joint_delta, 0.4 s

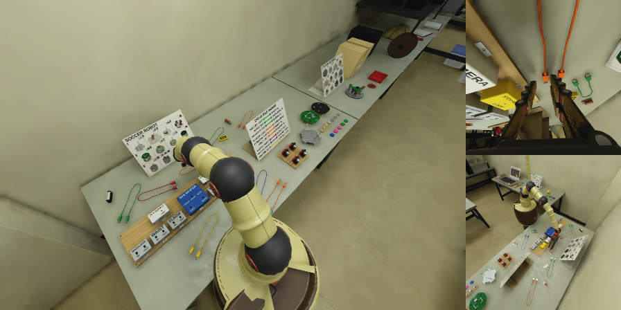R joints 7 47 57 39 122 -44 -39, 696 -242 55, 5 -60 -80, 97 -15 18, 31. Torso joints 361. Base. Camera 35 139 1085, 44 -42 -80, -69 -72 0

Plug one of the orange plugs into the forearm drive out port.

R502516493492498502500500
